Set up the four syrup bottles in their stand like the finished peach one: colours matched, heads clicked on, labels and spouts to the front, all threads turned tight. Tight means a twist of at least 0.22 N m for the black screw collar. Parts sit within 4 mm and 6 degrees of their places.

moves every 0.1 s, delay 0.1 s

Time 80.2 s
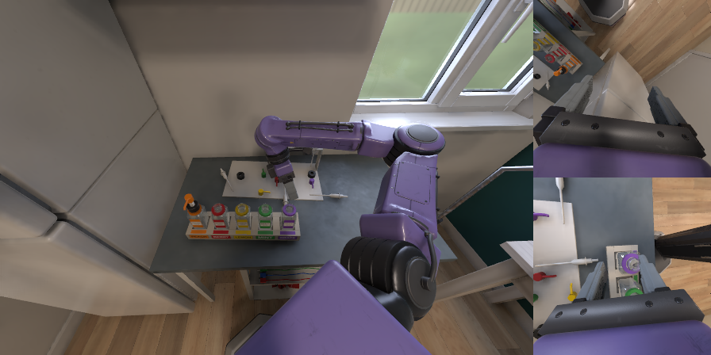C546 R523619351531593482529472408030e586564336 L402532260500600500421500438094e409517186 E462546

R499525526502439522500
R499528526505438519500
R499537526508437516500
R499545525510439513500
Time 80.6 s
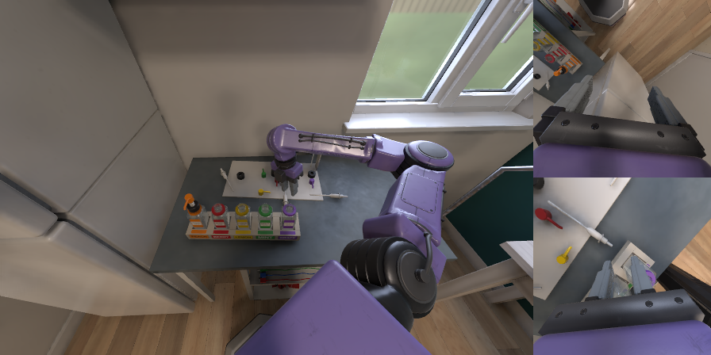C546 R522628360514599500585488449030e594572332 L402532260500600500421500438094e409517186 E462546

R499555521511447509500
R499558516510459506500
R499550510507474504500
R499537505
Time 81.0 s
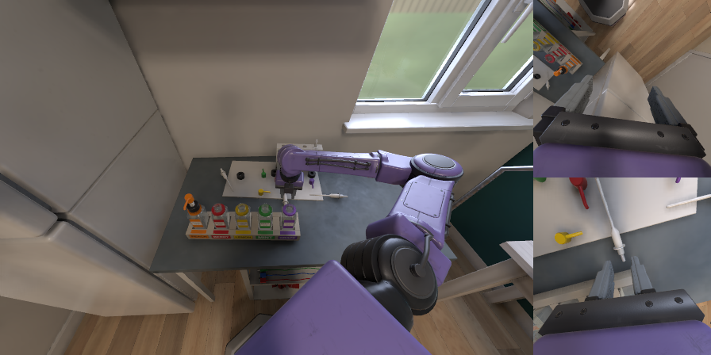C546 R522646366502599515600499496030e598576328 L402532260500600500421500438094e409517186 E462546

R499522502
R500513500
hold
R500503499500500500500
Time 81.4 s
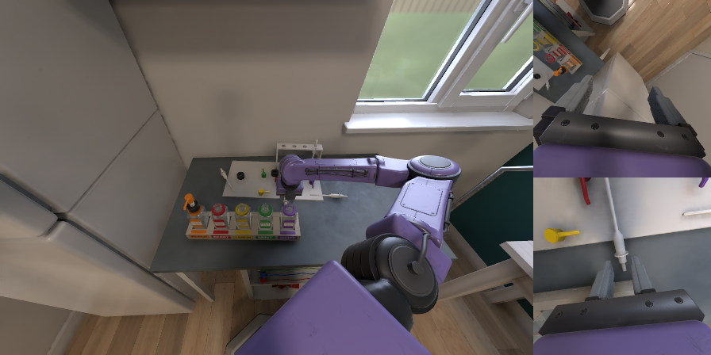C546 R522652366500599516600500501030e598576328 L402532260500600500421500438094e409517186 E462546

hold
hold
hold
R500510498
R500519497499500500500
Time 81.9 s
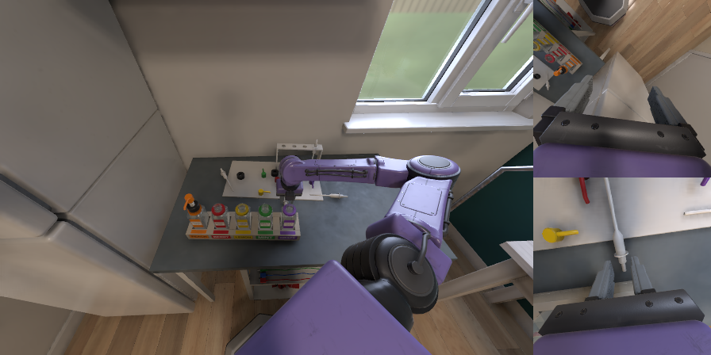C546 R522652366500599516600500501030e598576328 L402532260500600500421500438094e409517186 E462546

R500525498
R500523499
R500517500
R500511500
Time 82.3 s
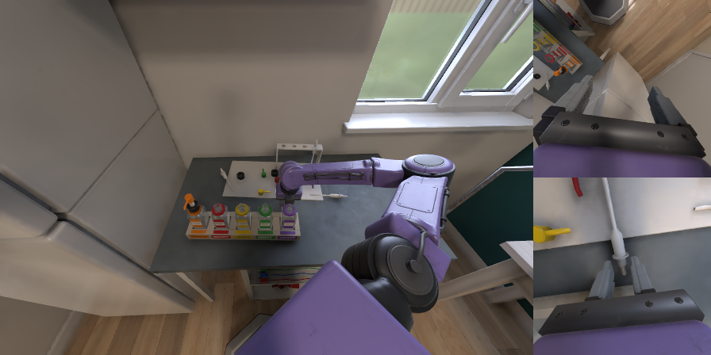C546 R522659365500599515600500501030e596577330 L402532260500600500421500438094e409517186 E462546

hold
hold
hold
hold
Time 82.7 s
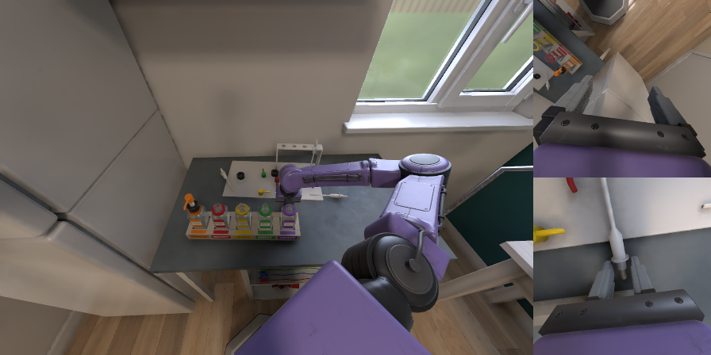C546 R522661365500599515600500501030e595577330 L402532260500600500421500438094e409517186 E462546

R500500500500500500469
hold
hold
hold
R500492499499501501500
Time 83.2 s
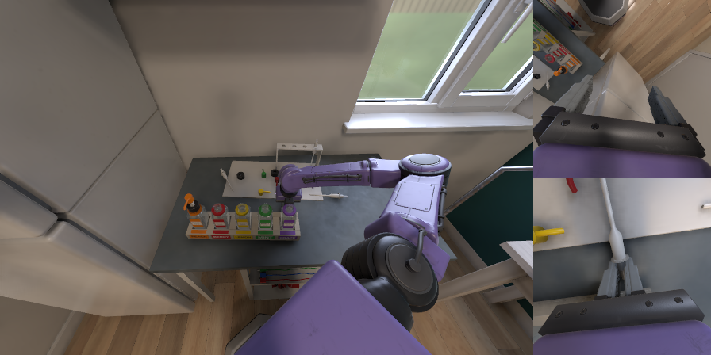C546 R522661366500599515600500501013e595577330 L402532260500600500421500438094e409517186 E462546

R499477497496502504500
R498456491489507511500
R497435483479513521500
R496420475468520529500
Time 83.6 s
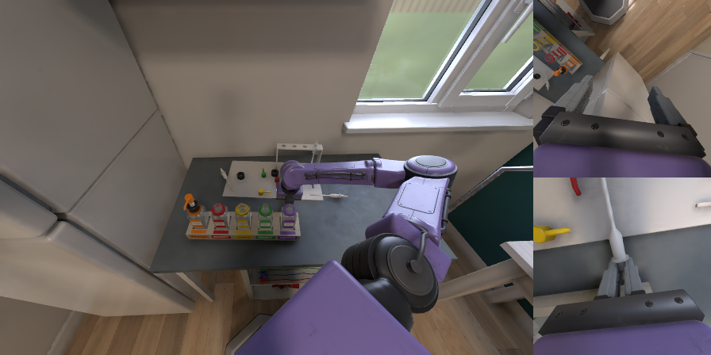C546 R522653364494599509600506496013e601577325 L402532260500600500421500438094e409517186 E462546

R495412469458523534500
R494408466451524536500e519507473
R494406466446523535500e514505478
R495404467442520532500
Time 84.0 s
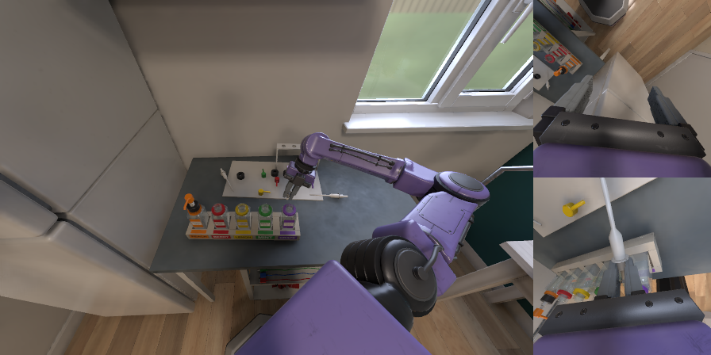C546 R520625354457586473587531462013e608580315 L402532260500600500421500438094e409517186 E462546

R497403469439517530500
R499409471440512527500
R501420475443508524500
R502441481453504520500
